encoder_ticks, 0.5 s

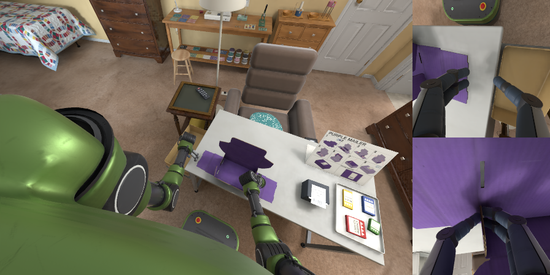R joints -26 1 71 -47 -72 -40, 507 -116 743, 46 7 -88, -4 100 6, 0, tips 0 -7 145, 12 7 145, -12 7 146. L joints 15 3 77 -21 -75 -101, 454 314 758, -1 -32 -95, 2 95 -32, 42, tips 0 30 146, 12 -29 147, -12 -29 146. Torso joints 720. Base. Camera 94 31 1713, 49 24 -84, 44 -90 0
1748,2060,2851,1518,1224,1595,0,0,-7,145,12,7,145,-12,7,146,2215,2078,2926,1807,1198,897,42,0,30,146,12,-29,147,-12,-29,146,720,0,0,2048

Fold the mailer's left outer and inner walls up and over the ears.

1746,2062,2837,1512,1231,1608,0,0,12,134,12,-2,143,-12,-7,139,2197,2094,2927,1886,1166,892,60,0,39,146,12,-38,147,-12,-37,146,720,0,0,2048
